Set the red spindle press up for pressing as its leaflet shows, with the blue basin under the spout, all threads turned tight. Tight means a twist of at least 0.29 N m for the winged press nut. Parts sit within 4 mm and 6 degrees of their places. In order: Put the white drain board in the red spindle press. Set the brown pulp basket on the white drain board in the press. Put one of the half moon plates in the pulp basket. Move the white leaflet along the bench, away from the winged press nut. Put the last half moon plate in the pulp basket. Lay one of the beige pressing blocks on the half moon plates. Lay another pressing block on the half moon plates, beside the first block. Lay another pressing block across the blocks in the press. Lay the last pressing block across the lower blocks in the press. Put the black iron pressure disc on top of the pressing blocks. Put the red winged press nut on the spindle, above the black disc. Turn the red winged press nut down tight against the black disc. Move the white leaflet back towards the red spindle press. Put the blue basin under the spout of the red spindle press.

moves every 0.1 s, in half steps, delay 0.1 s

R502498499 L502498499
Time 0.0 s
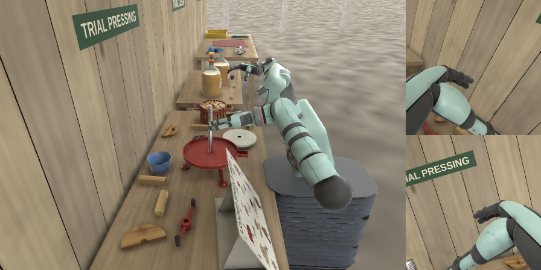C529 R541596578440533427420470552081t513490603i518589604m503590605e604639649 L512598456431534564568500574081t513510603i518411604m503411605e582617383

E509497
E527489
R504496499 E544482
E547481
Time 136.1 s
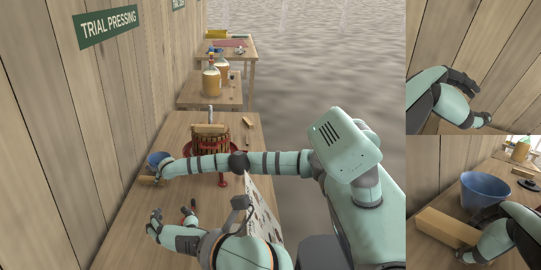C529 R441697501451587508515499599032t513515605i520560605m505560606e533647463 L483593343477529593597500524034t513485605i520438605m506437605e545628259

Rt500504500i500495500m500494499
Rt499500500i500495500m500499500
Rt500504499i500499499m500498499
Rt500512498i499496499m500495498
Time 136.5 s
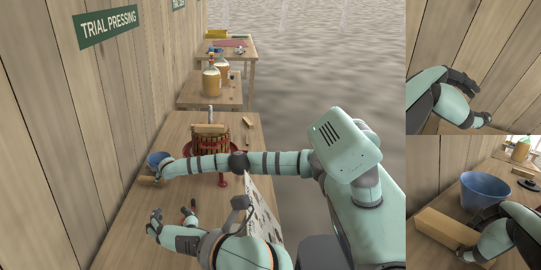C529 R441697501451587508515499599028t513516605i520556606m505556606e533647463 L483593343477529593597500524034t513485605i520438605m506437605e545628259

Rt501520496i499493498m500492497
Rt502520495i499492498m500491497
Rt502520494i499490497m500489496
hold
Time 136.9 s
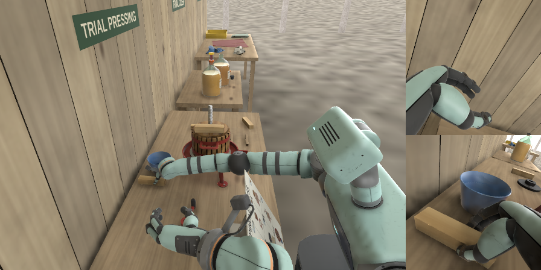C529 R441697501451587508515499599025t513519605i520556605m505556605e533647463 L483593343477529593597500524034t513485605i520438605m506437605e545628259

Rt501519495
R508492499
R508484499
R508470499
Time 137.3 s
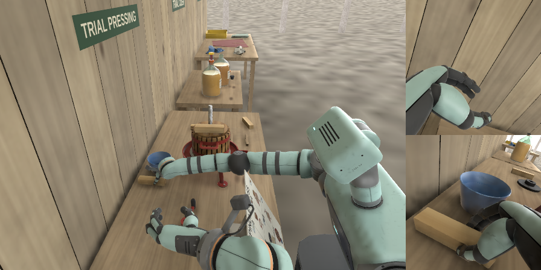C529 R441697501451587508515499599025t513518604i520556605m506556605e533647463 L483593343477529593597500524034t513485605i520438605m506437605e545628259

R510452497500498500500
R514432497500496500500
R516414496500494500500e517464544
R519404494500492500500t502520494e517458542
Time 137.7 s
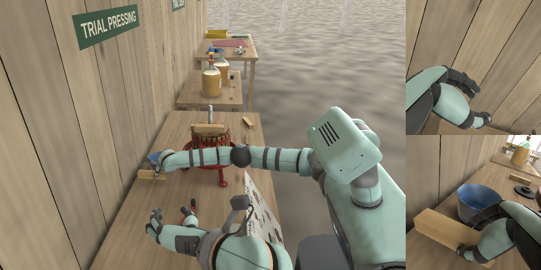C529 R443685501451587507513499599025t513518604i520556605m506555605e536644470 L483593343477529593597500524034t513485605i520438605m506437605e545628259

R521398492498490500500e518458538
R521396492498490500500
R523396491500488500500
R523394491500488500500
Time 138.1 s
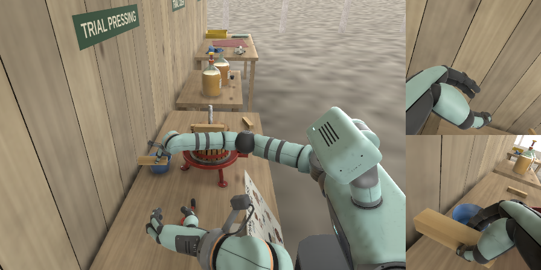C529 R446664499450587504506499600025t513518604i520556605m506556605e541635480 L483593343477529593597500524034t513485605i520438605m506437605e545628259

R521394492500488500500
R521396492500488500500
R521396492500488500500
R521396492500488500500e506454497
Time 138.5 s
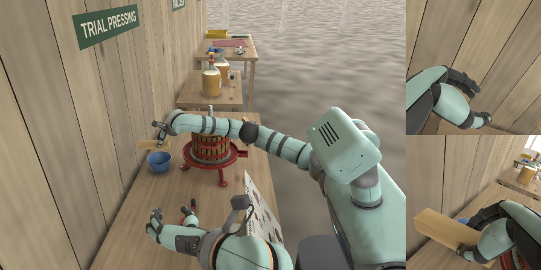C529 R451641497450587499496499600025t513518604i520556605m506556605e545626485 L483593343477529593597500524034t513485605i520438605m506437605e545628259

R523398491500490500500t503520495e503452494
R523396491500490500500
R521396492500488500500
R521400492500488500500
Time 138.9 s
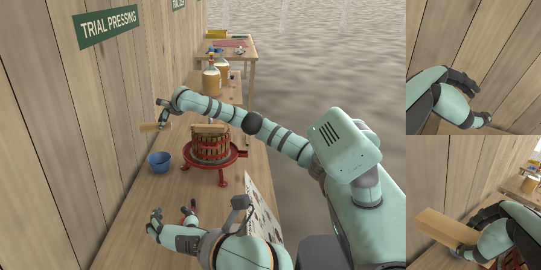C529 R455619495451587495488499599025t514518604i520556605m506555605e547616484 L483593343477529593597500524034t513485605i520438605m506437605e545628259

R521406492500490500500
R517422492500492500500
R513444495500494500500
R508468497
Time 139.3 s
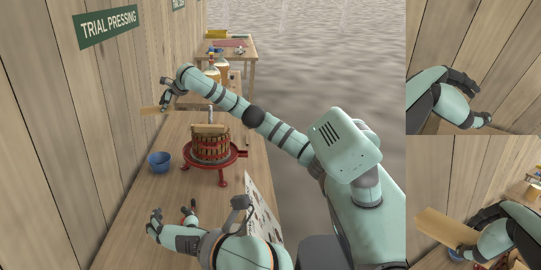C529 R458601494452587491481500598025t514518604i520556605m506555605e546606480 L483593343477529593597500524034t513485605i520438605m506437605e545628259

R506486499
R504496500500500502500
hold
hold
